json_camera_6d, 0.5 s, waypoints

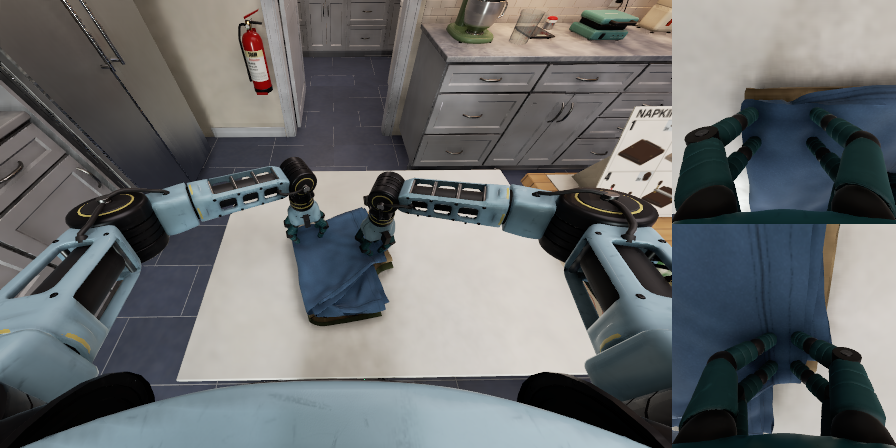R 108 63 653, 0 58 81, 95 -24 17, 14, tips 18 -15 130, 19 15 131, -19 15 131, -19 -15 131. L -86 25 677, -1 58 81, 95 -24 18, 52, tips 19 34 131, 19 -34 131, -19 -34 131, -19 34 131. Base. Head 0 54. Camera 622, 0 -58 -81
{"right": {"position": [0.108, 0.063, 0.653], "rotation": [-0.297, -0.776, 0.556, 0.955, -0.242, 0.173], "gripper": 0.014, "thumb": [0.018, -0.015, 0.130], "index": [0.019, 0.015, 0.131], "middle": [-0.019, 0.015, 0.131], "ring": [-0.019, -0.015, 0.131]}, "left": {"position": [-0.086, 0.025, 0.677], "rotation": [-0.297, -0.778, 0.553, 0.955, -0.239, 0.177], "gripper": 0.052, "thumb": [0.019, 0.034, 0.131], "index": [0.019, -0.034, 0.131], "middle": [-0.019, -0.034, 0.131], "ring": [-0.019, 0.034, 0.131]}, "base": [0.000, 0.000, 0.000], "head": [0.000, 0.949]}

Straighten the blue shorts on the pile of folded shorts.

{"right": {"position": [0.113, 0.061, 0.655], "rotation": [-0.305, -0.775, 0.553, 0.952, -0.243, 0.185], "gripper": 0.002, "thumb": [0.019, -0.010, 0.128], "index": [0.019, 0.005, 0.127], "middle": [-0.019, 0.005, 0.127], "ring": [-0.019, -0.005, 0.127]}, "left": {"position": [-0.085, 0.028, 0.680], "rotation": [-0.300, -0.776, 0.555, 0.954, -0.245, 0.172], "gripper": 0.053, "thumb": [0.019, 0.034, 0.131], "index": [0.019, -0.035, 0.131], "middle": [-0.019, -0.033, 0.131], "ring": [-0.019, 0.036, 0.131]}, "base": [0.000, 0.000, 0.000], "head": [-0.002, 0.948]}
